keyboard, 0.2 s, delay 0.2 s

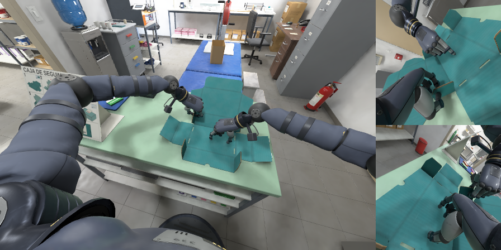R 155 516 362, 0 100 1, -96 -1 27, 44, tips 15 7 124, 15 87 126, 6 44 72, -10 41 65, -21 39 58. L 39 477 492, 8 95 30, -96 0 27, 0, tips 17 -37 106, 21 -51 108, 7 -45 63, -10 -43 56, -22 -41 51. Base. Head 16 49. Camera 533, 0 75 66, 100 0 0

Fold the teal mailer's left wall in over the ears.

R> z3 L> r1 z4 thumb 0 4 0 index -1 -6 0 middle 0 1 1
